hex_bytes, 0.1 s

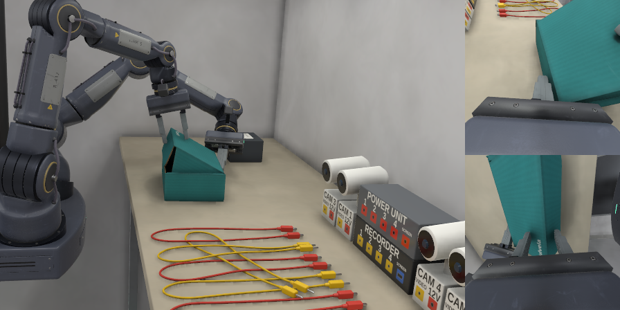R -134 335 1458, 22 97 3, -96 23 -15, 48. L -6 424 1492, -7 56 -82, -100 0 8, 0. Base. Camera 466, 2 25 97, 100 -7 0

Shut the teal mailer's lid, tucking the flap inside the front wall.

80581381086F7FE81A912800800800800800800FEF800800800
